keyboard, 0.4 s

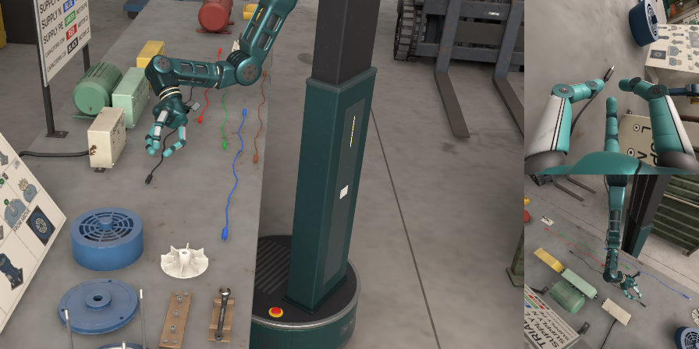R -231 754 1447, -18 53 -83, -90 -42 -7, 27, tips 0 -22 152, 19 11 152, -18 11 152. Base. Camera 815, 3 49 87, 100 -5 0

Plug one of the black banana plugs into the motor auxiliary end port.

> a12 f21 s41 q6
